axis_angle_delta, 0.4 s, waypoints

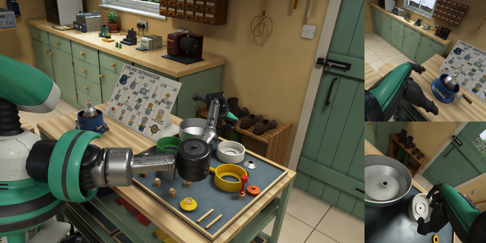R 562 -574 123, 0 1 -100, 88 -47 -1, 38, tips 15 10 114, 15 83 115, 6 43 74, -10 40 66, -21 39 60. L 577 242 171, 25 -78 -57, -95 -31 1, 96, tips 15 12 123, 23 -106 124, 6 -106 125, -10 -40 66, -21 -39 60. Base. Camera -562 -569 738, 88 13 -45, 17 -98 5

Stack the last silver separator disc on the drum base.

right position: -2.2 -11.6 -3.5; rotation: -0.06 -0.05 -1.00 8.4; gripper: 3.8; thumb: 0.0 0.0 0.0; index: 0.0 0.0 0.0; middle: 0.0 0.0 0.0; ring: 0.0 0.0 0.0; little: 0.0 0.0 0.0
left position: 0.0 0.0 0.0; thumb: 0.0 0.0 0.0; index: -0.1 0.0 0.0; middle: 0.0 0.0 0.0; ring: 0.0 0.0 0.0; little: 0.1 0.0 0.1
base: 0.0 0.0 0.0
